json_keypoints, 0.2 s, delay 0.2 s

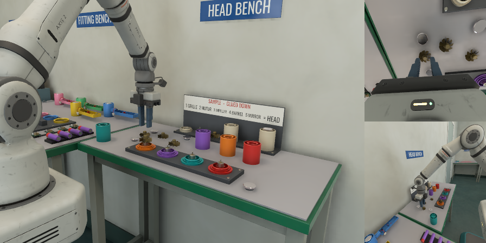R 594 162 49, -1 0 -100, 0 -100 0, 26. Camera -137 -569 315, 77 59 -24, 61 -79 2
{"arm": {"points": [595.2, 162.5, 169.0, 594.4, 185.1, 48.9, 594.5, 138.7, 49.1]}}

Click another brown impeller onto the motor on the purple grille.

{"arm": {"points": [591.7, 163.9, 152.6, 590.9, 186.5, 32.5, 591.0, 140.2, 32.7]}}
